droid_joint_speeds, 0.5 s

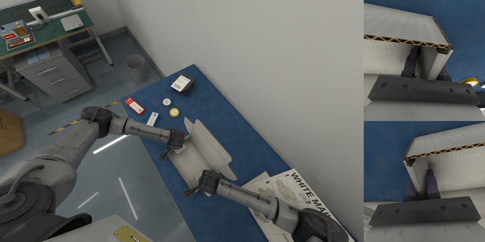R joints 48 25 -104 110 42 -78 121, 287 -50 44, 0 0 -100, 42 91 0, 14. L joints 43 36 -88 101 43 -76 47, 388 161 27, 4 6 -100, 42 90 7, 29. Torso joints 492. Base. Camera 214 30 819, 38 21 -90, 48 -88 0

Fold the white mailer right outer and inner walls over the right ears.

[-0.01, 0.01, -0.01, -0.01, -0.02, 0.02, -0.01, 0.91, 0.00, 0.00, 0.00, 0.00, 0.00, 0.00, 0.00, 0.69, 0.000, 0.000, 0.000, 0.000]
